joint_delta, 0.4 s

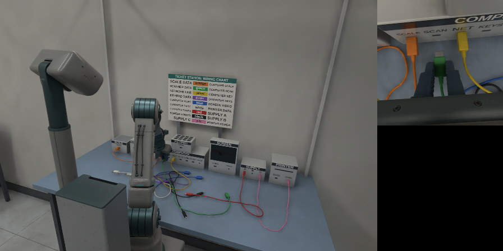R joints -20 22 1 110 -31 22 47, 604 162 62, 50 -1 -86, -1 -100 1, 16. Torso joints 393. Base. Camera -502 -355 701, 89 30 -33, 33 -94 3

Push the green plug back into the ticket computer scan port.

R503505500501499487498484 B500500500
